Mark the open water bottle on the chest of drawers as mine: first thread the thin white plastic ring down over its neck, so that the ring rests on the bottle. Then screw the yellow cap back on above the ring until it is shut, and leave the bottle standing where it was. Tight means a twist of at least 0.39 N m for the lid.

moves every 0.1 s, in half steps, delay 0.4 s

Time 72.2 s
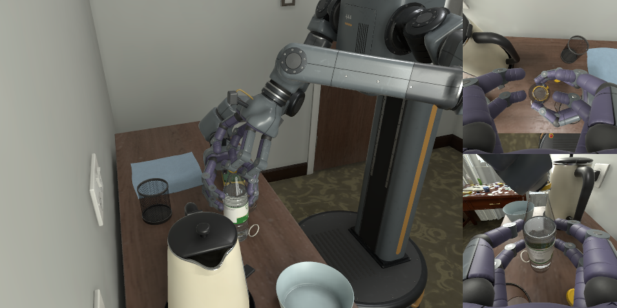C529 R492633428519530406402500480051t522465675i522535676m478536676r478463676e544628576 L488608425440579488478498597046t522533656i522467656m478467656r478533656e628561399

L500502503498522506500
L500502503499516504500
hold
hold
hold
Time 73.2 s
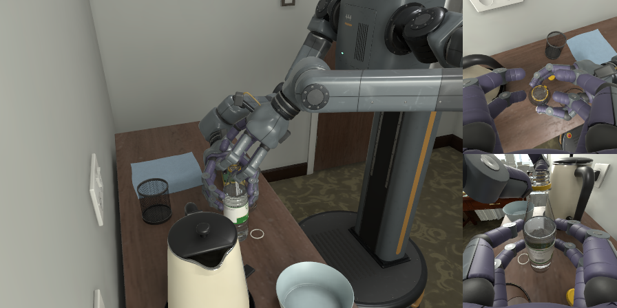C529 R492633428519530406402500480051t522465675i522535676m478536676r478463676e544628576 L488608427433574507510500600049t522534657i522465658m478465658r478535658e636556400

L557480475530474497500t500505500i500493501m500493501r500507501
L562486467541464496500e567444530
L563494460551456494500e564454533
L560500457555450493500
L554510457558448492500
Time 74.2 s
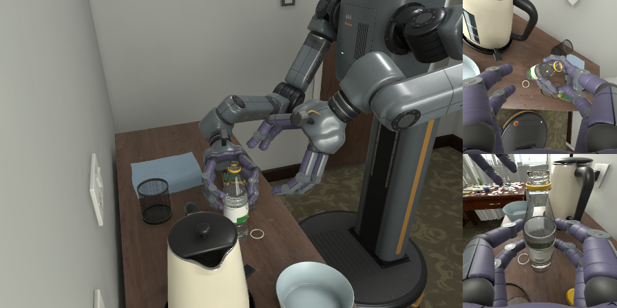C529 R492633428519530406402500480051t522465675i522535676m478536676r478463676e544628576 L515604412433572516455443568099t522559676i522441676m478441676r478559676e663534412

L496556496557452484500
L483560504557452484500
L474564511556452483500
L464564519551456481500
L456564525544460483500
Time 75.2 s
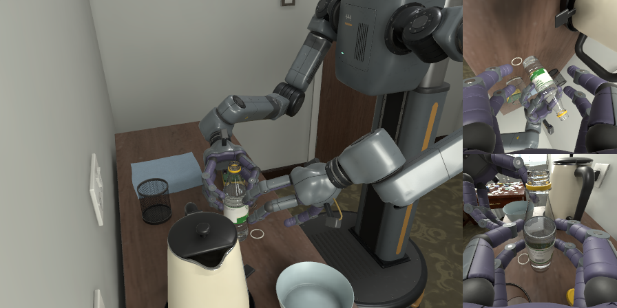C529 R492633428519530406402500480051t522465675i522535676m478536676r478463676e544628576 L509634413434569530429455446099t522559676i522441676m478441676r478559676e649544404

L470520522
L481512512
L489506506
hold
hold
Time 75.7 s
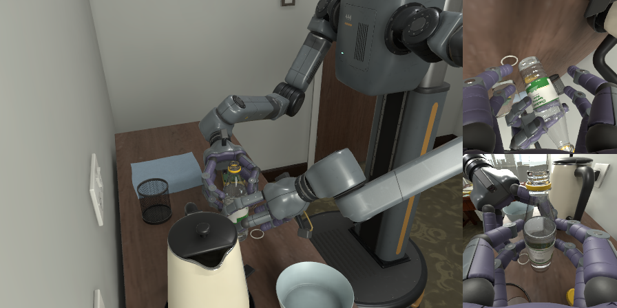C529 R492633428519530406402500480051t522465675i522535676m478536676r478463676e544628576 L497644420433568530431459440099t522559676i522441676m478441676r478559676e639557401

hold
L499504501
L499510501
L499514501
L499514501
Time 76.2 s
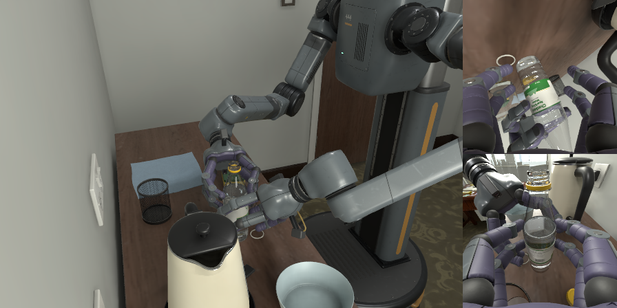C529 R492633428519530406402500480051t522465675i522535676m478536676r478463676e544628576 L496645421433568530431459440099t522559676i522441676m478441676r478559676e638559401

L499512501
L500508500
L504504498
L509504492
L523504483i500498500
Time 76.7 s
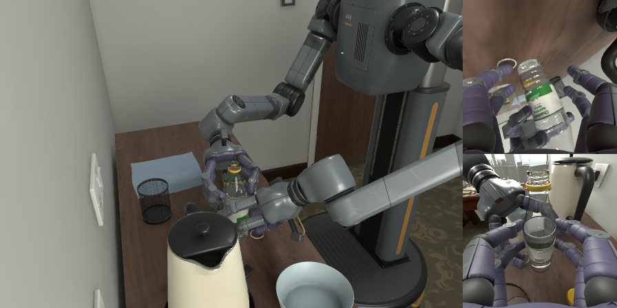C529 R492633428519530406402500480051t522465675i522535676m478536676r478463676e544628576 L495648421433568530431459440099t522559676i522441676m478441676r478559676e637561401

L535504475
L545502468i500496500
L553502464i500495500
L556502461i500495501
L553502462i500494501
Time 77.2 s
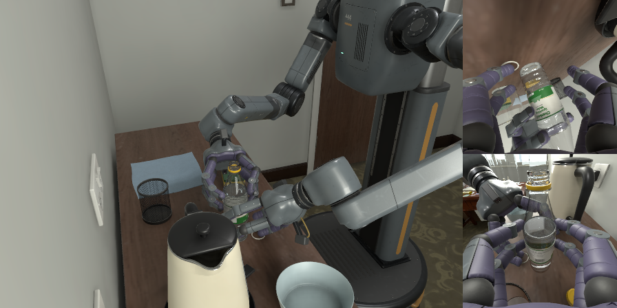C529 R492633428519530406402500480051t522465675i522535676m478536676r478463676e544628576 L500648418433568530431459440096t522559676i522443676m478441676r478559676e640557401

L549504463
L544504469i500494500
L531504480
L518504489
L507502495i500493499
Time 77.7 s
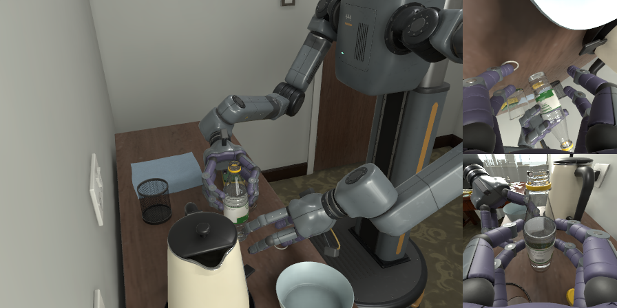C529 R492633428519530406402500480051t522465675i522535676m478536676r478463676e544628576 L513648408433568530431459440097t522559676i522442677m478441676r478559676e647547403

L501496499t500496500i500500499m500504500r500495500
L499484501t500488500i500510499m500512500r500488500
L497472503497502497500i500511500m500512500r500488500
L500468503493504493500t500491500i500512500m500512497r500488496
L503474503487506488500t500491492i500512491m500512488r500488488e497478503
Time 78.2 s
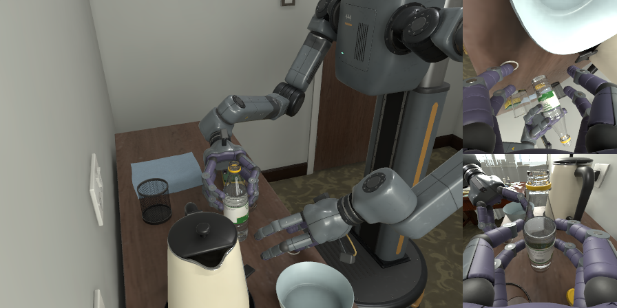C529 R492633428519530406402500480051t522465675i522535676m478536676r478463676e544628576 L518648406433568530431459440099t522559676i522440676m478441676r478559676e649544404

L506484502481508483500t500489485i500512487m500513483r500487482
L509494502479508479500t500489482i500513481m500510483r500492487
L509500502476508476500t500494491i500504492m500503492r500497492
L507500501476510476500t500499498i500504493m500501496r500499496
L509502502476510476500t500501501i500501497
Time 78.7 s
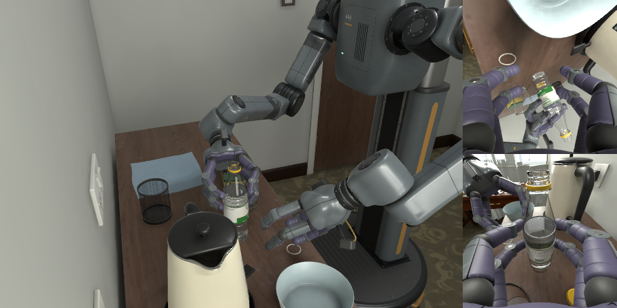C529 R492633428519530406402500480051t522465675i522535676m478536676r478463676e544628576 L518642406440576525426460446061t522541669i522460669m478462666r478538665e649538405

L509502502473510476500t500500499
L509504502473510476500t500498496
L509504502474508475500t500499500i500503499m500503499r500497499
L507506504476508476500t500499499i500499500m500501500r500499500e471528488
L507508504476510476500t500499498i500499500e475540486
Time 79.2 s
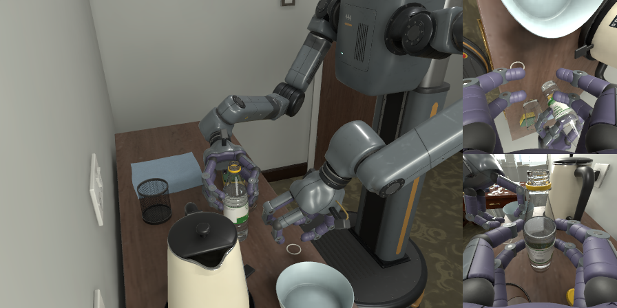C529 R492633428519530406402500480051t522465675i522535676m478536676r478463676e544628576 L521643406460591510414467462049t522535660i522467656m478467656r478533656e641532404

L506508502478508480500m500499500e482550487
L506504500482506484500m500499500r500501500e487540491
L505502497485504487500
L506504500482504484500
L506508505479508481500
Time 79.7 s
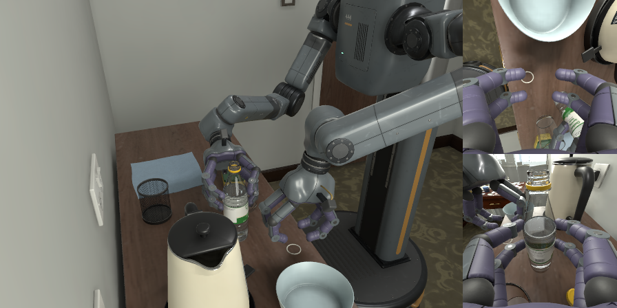C529 R492633428519530406402500480051t522465675i522535676m478536676r478463676e544628576 L524645406481598491405479476047t522533656i522467656m478468656r478532656e634540401

L505512507476510479500
L506512505476508479500
L507510504482506481500
L506508502488506487500
L501504501493504493500
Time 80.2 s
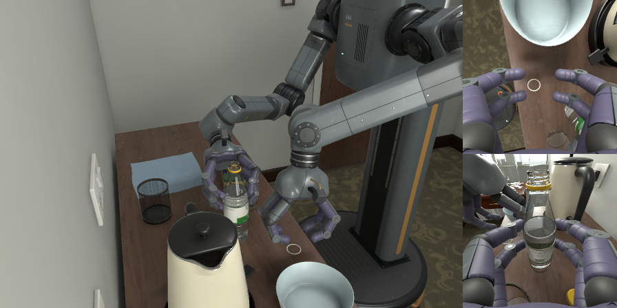C529 R492633428519530406402500480051t522465675i522535676m478536676r478463676e544629576 L526647405496596473402491484047t522533656i522467656m478467656r478533656e619530402

hold
hold
hold
L501510501
L500522503
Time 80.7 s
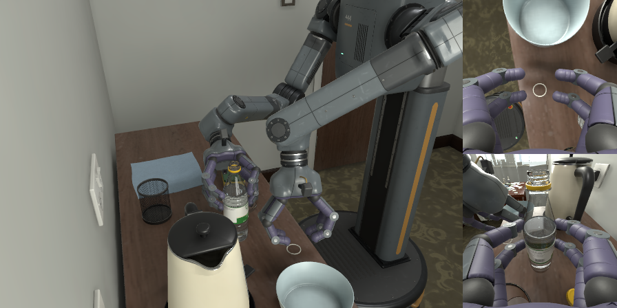C529 R492633428519530406402500480051t522465675i522535676m478536676r478463676e544629576 L528649406504593463401500489047t522533656i522467656m478467656r478533656e606524405

L500536503
L497542503
L499538501
L501528501500498500500
L501518501
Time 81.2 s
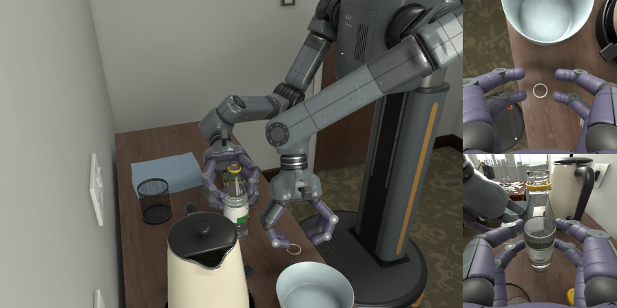C529 R492633428519530406402500480051t522465675i522535676m478536676r478463676e544629576 L528653406504593463401500489047t522533656i522467656m478467656r478533656e603525406

L500510500
hold
Lm500500501r500501501
hold
Lt500491500i500508500m500508501r500493501
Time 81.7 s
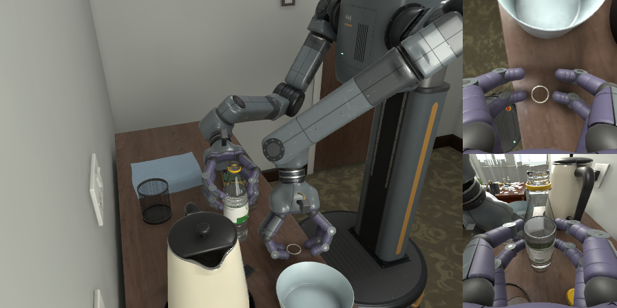C529 R492633428519530406402500480051t522465675i522535676m478536676r478463676e544628576 L528660406505593463401500488047t522533656i522467656m478467655r478533655e598527406

Lt500488500i500512500m500512501r500489501
Lt500489500i500512500r500489501
Lt500503500i500501500m500501500r500499500
L500504500t500502499i500502498m500502499r500498499
Lt500500498i500504497m500505497r500496497
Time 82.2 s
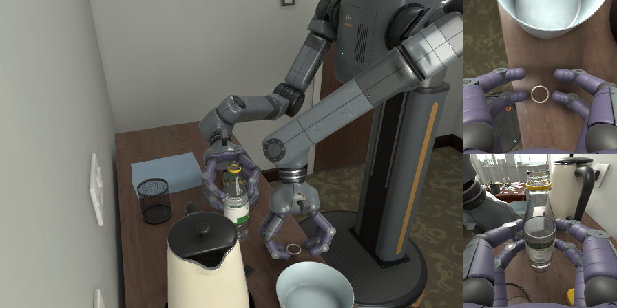C529 R492633428519530406402500480051t522465675i522535676m478536676r478463676e544629576 L528660406505593463401500488034t522526656i522472656m478472656r478528655e599527406

Lt500495498i500507497m500506498r500494498
Lt500495499i500506498m500507498r500493498
Lt500497500
hold
hold
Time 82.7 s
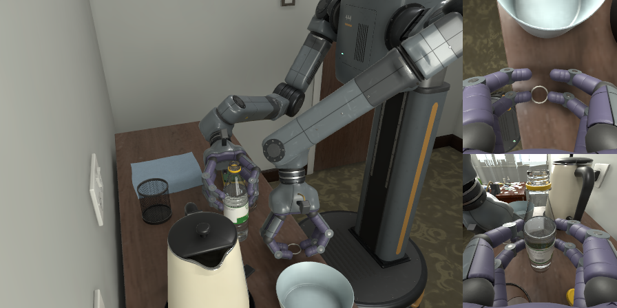C529 R492633428519530406402500480051t522465675i522535676m478536676r478463676e544629576 L527660406505593463401500488023t522523654i522480653m478476654r478524654e598527406

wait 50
Ri500491499m500488497 L500500500
L500494500
L500486500
L500476500
L501468501
L501470501
L500478500
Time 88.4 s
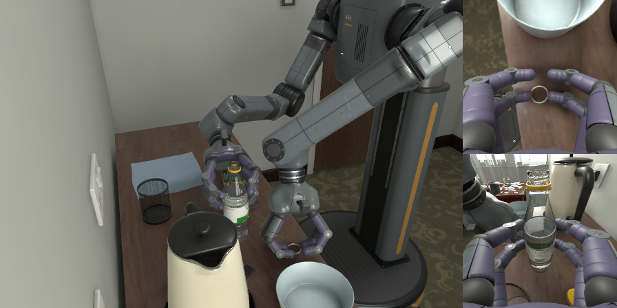C529 R492633428519530406402500480051t522465675i522535676m478536676r478463676e544629576 L527659406505593463401500488017t522520654i522483653m478477655r478524655e599527406

L500486500
hold
hold
hold
hold
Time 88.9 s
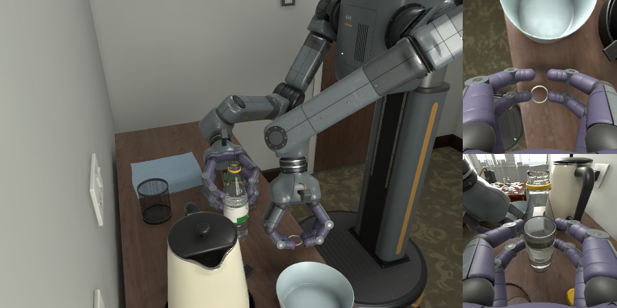C529 R492633428519530406402500480051t522465675i522535676m478536676r478463676e544629576 L527653406505593463401500488017t522520654i522483653m478477655r478524655e603524406

hold
hold
hold
hold
hold
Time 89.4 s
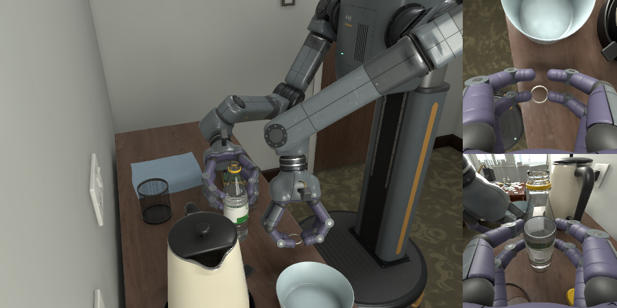C529 R492633428519530406402500480051t522465675i522535676m478536676r478463676e544629576 L528652406505593463401500488017t522520654i522483653m478477655r478524655e603524406

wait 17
Ri500490498
hold
hold
hold
L503486497500502500500
L504470493500504500500
L506446490500508500500
L510428485500512500500e573502490
L510426485499516501500e584520487
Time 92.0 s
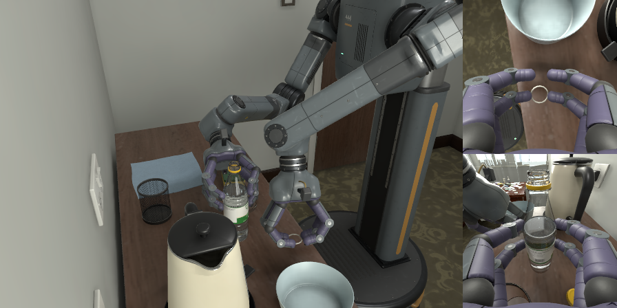C529 R492633428519530406402500480051t522465675i522535676m478536676r478463676e544629576 L528651406505593463401500488017t522520654i522483653m478477655r478524655e604524406

L510436485499516501500e572520492
L508440485500516500500e559516497
L504438487499518499500
L502434489497520500500e540482512
L502430489497520500500e532456521
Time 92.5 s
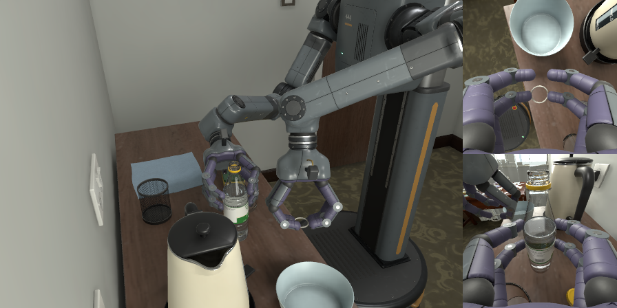C529 R492633428519530406402500480051t522465675i522535676m478536676r478463676e544628576 L530634403499593463400498500017t522520654i522483653m478477655r478524655e623527403

L498426490497522500500e534456522
L484414497496530502500
L469406502495536503500
L450412514493536502500
L432428528493536502500
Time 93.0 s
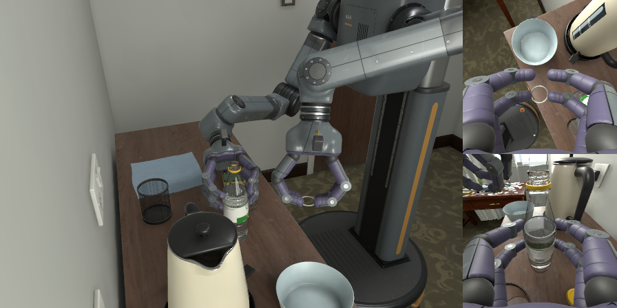C529 R492633428519530406402500480051t522465675i522535676m478536676r478463676e544628576 L530615399490592463402498520017t522520654i522483653m478477655r478524655e635521407

L420450539492536503500
L413466546492534503500
L411484552492530503500
L410500553492526503500
L418516550495518503500
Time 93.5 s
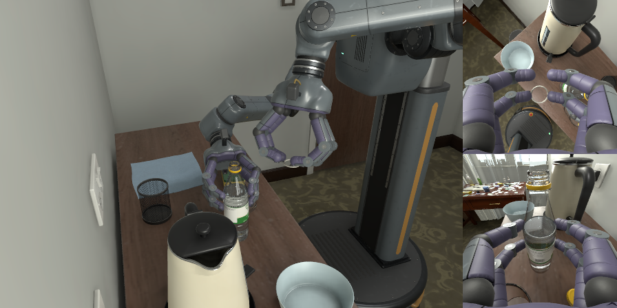C529 R492633428519530406402500480051t522465675i522535676m478536676r478463676e544628576 L514594405475589463414498552017t522520654i522483653m478477655r478524655e633516408

L432526544499512504500
L452528530
L471526517
L486520509
L493514505
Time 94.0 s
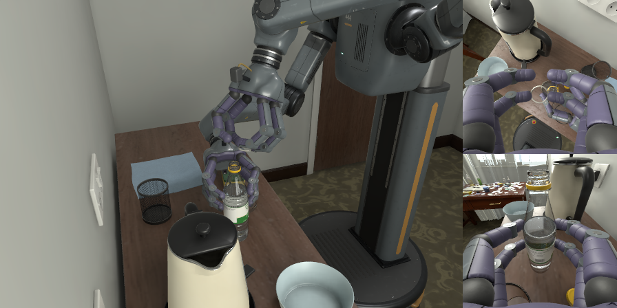C529 R492633428519530406402500480051t522465675i522535676m478536676r478463676e544628576 L492595418467587463427501568017t522520654i522483653m478477655r478524655e611505414

hold
hold
L501500499500500500500
hold
hold
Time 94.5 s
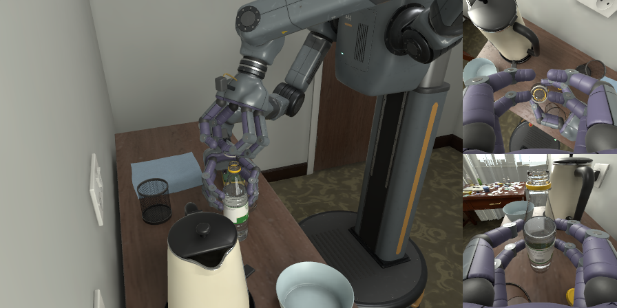C529 R492633428519530406402500480051t522465675i522535676m478536676r478463676e544628576 L487599421466587464427500569017t522520654i522483653m478477655r478524655e605504416

hold
hold
hold
hold
hold
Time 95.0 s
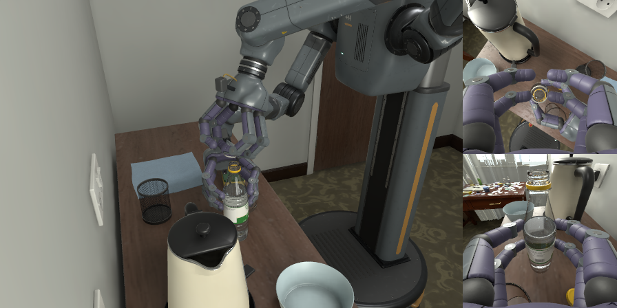C529 R492633428519530406402500480051t522465675i522535676m478536676r478463676e544628576 L487600421466587464427500569017t522520654i522483653m478477655r478524655e605505416

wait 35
Ri500489497m500489498r500511498
hold
hold
hold
hold
hold
hold
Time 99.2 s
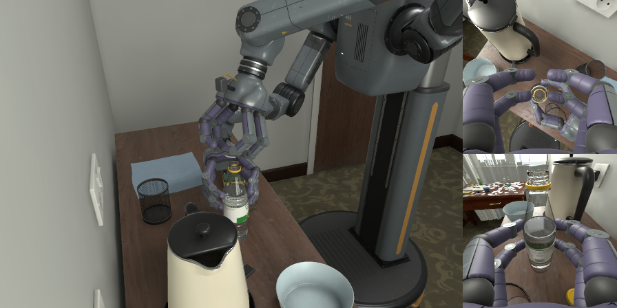C529 R492633428519530406402500480051t522465675i522535676m478536676r478463676e544628576 L487600421466587464427500569017t522520654i522483653m478477655r478524655e605505416

hold
hold
hold
hold
hold
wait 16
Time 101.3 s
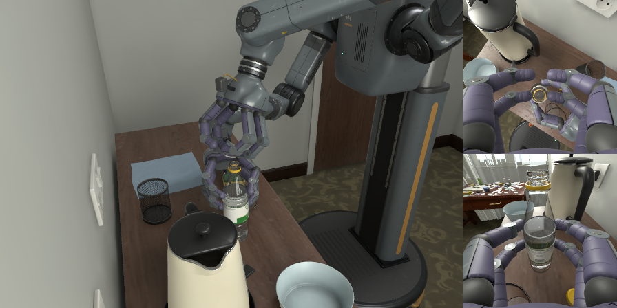C529 R492633428519530406402500480050t522465675i522535676m478536676r478463676e544628576 L487600421466587464427500569017t522520654i522483653m478477655r478524655e605505416

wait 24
L502506504
L505510507
L506516508
L508520509
L506520508
L503514503
L501510501
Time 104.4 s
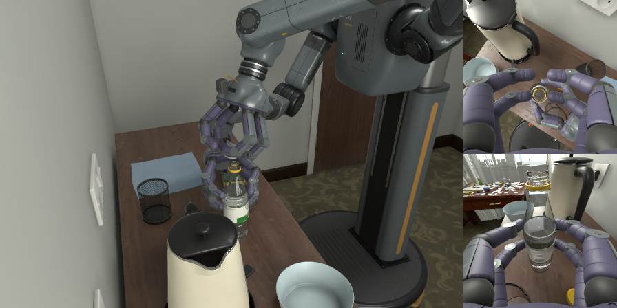C529 R492633428519530406402500480050t522465675i522535676m478536676r478463676e544628576 L488601422466587464427500569017t522520654i522483653m478477655r478524655e604505416

L501506501
hold
L499500501
hold
L500500500
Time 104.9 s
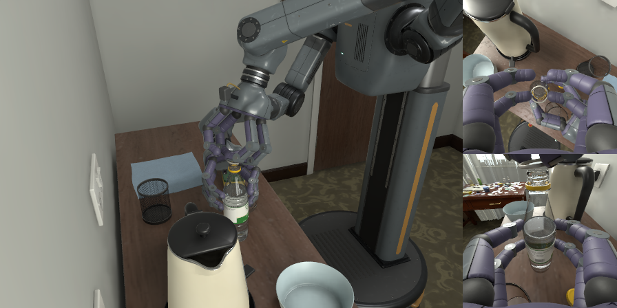C529 R492633428519530406402500480050t522465675i522535676m478536676r478463676e544628576 L489605423466587464427500569017t522520654i522483653m478477655r478524655e603505416

hold
hold
hold
hold
hold
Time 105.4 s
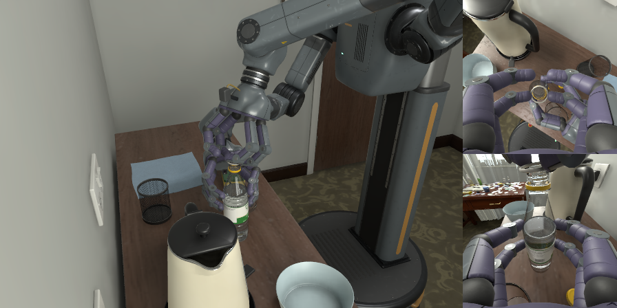C529 R492633428519530406402500480050t522465675i522535676m478536676r478463676e544628576 L489606423466587464427500569017t522520654i522483653m478477655r478524655e603505416

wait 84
L500502500
L500504500
L499504499
L499504499
hold
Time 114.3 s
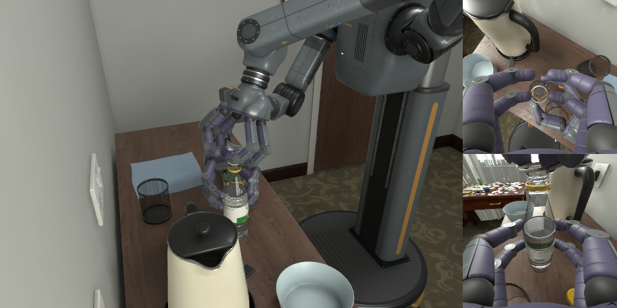C529 R492633428519530406402500480050t522465675i522535676m478536676r478463676e544628576 L489606423466587464427500569017t522520654i522483653m478477655r478524655e603505416

L500504500
L500504500
L500504500
L500504500
hold
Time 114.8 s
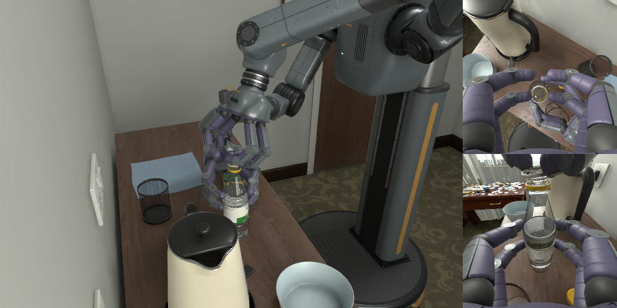C529 R492633428519530406402500480050t522465675i522535676m478536676r478463676e544628576 L489607423466587464427500569017t522520654i522483653m478477655r478524655e602505416

L500502500
hold
hold
hold
hold
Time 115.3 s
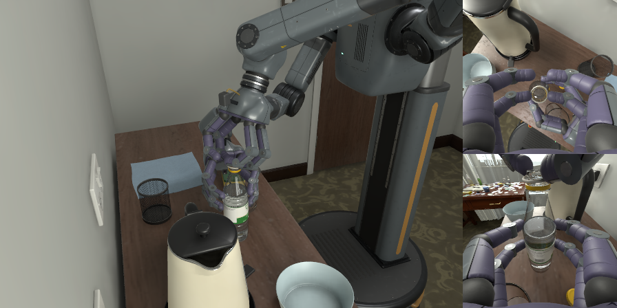C529 R492633428519530406402500480050t522465675i522535675m478536676r478463676e544628576 L488608423466587464427500569017t522520654i522483653m478477655r478524655e602505416

hold
hold
Ri500491498m500490498
hold
hold
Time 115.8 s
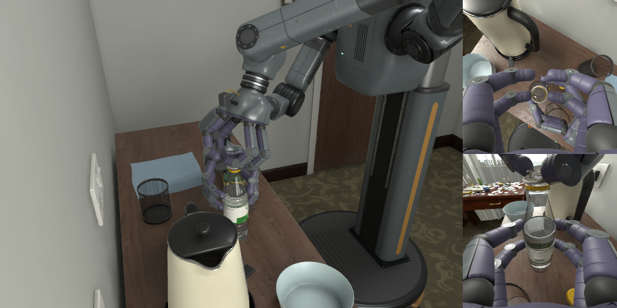C529 R492633428519530406402500480050t522465675i522535675m478536676r478463676e544628576 L488608423466587464427500569017t522520654i522483653m478477655r478524655e602505416

hold
hold
hold
hold
hold
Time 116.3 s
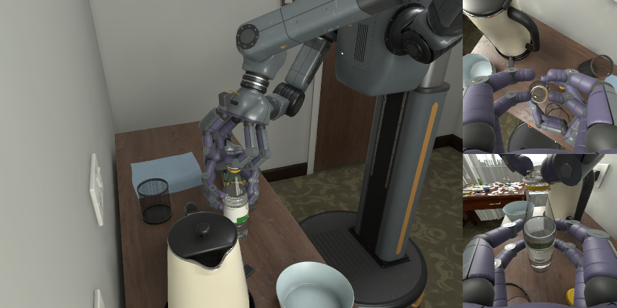C529 R492633428519530406402500480051t522465675i522535676m478536676r478463676e544628576 L488608423466587464427500569017t522520654i522483653m478477655r478524655e602505416

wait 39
Lt500502500i500497501m500504498r500496498
Lt500506502i500491503m500498500r500502500
Lt500509502i500488503m500494501r500505501
Li500490503m500493501r500506501
Li500494501m500495501
Lm500498500
hold
hold
hold
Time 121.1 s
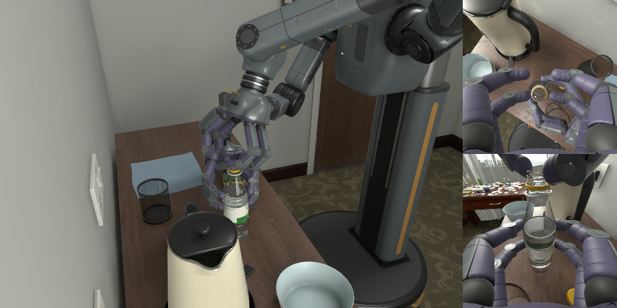C529 R492633428519530406402500480051t522465675i522535676m478536676r478463676e544628576 L488608423466587464427500569037t522529656i522472656m478471656r478528656e602505416

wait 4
L500498500
L500490500
L500478500
L501464501
L501456501
L500462500
L500474500
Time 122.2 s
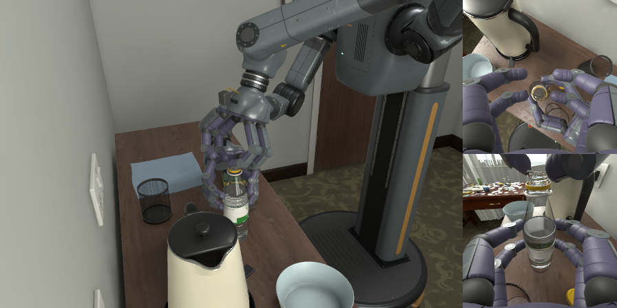C529 R492633428519530406402500480051t522465675i522535676m478536676r478463676e544628576 L488606422466587464427500569039t522529656i522471656m478471656r478529656e603505416

L499486499
hold
hold
hold
hold
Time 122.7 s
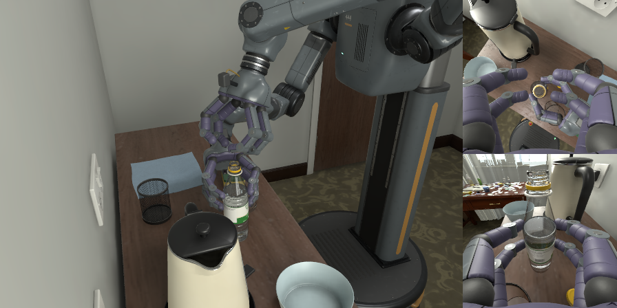C529 R492633428519530406402500480051t522465675i522535676m478536676r478463676e544628576 L488597423466587464427500569039t522529656i522471656m478471656r478529656e606503416

Lt500507507i500493507m500493507r500507507
Lt500522517i500475518m500476518r500524518
Lt500543520i500455520m500455520r500545520
Lt500543513i500451512m500451512r500549512
Lt500536503m500466503
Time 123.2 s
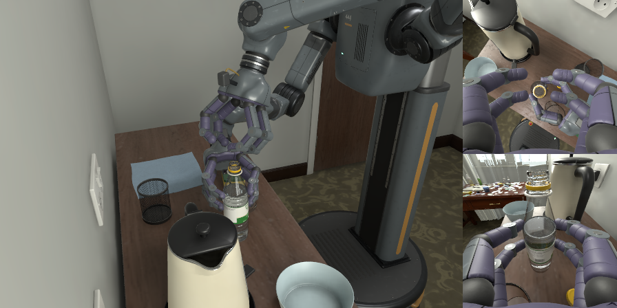C529 R492633428519530406402500480051t522465675i522535676m478536676r478463676e544628576 L488597422466587464427500569042t522531657i522470657m478469657r478531657e606503416

Li500483499m500483499r500516499
Lr500505499
hold
hold
Rt500506499i500493499m500492499r500508499 Lt500493500i500505500m500505500r500496500
